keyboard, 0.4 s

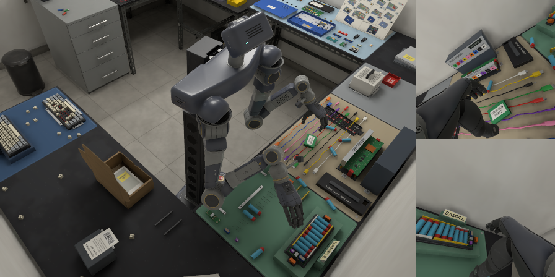R 350 1093 597, 9 97 -22, 40 -24 -88, 96, tips 15 -12 123, 21 105 125, 4 107 125, -13 107 122, -28 104 102. L 561 1148 1119, -1 100 0, -88 -1 48, 74, tips 15 -2 125, 21 -91 126, 4 -91 125, -13 -92 122, -27 -92 108. Base. Camera 2075, 2 75 66, 100 -3 0

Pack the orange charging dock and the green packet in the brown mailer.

R> r1 w1 B 27 0 2.7
